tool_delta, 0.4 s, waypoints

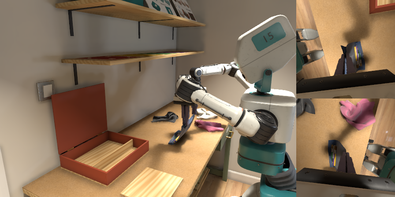R 295 428 1310, 0 100 -4, 87 -2 -50, 2. L 218 451 1180, 5 100 1, -87 4 50, 7. Base. Camera 596, 0 25 97, 100 1 0

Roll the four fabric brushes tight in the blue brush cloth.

R500530516496500500498 L501475516504500500501 B500500500
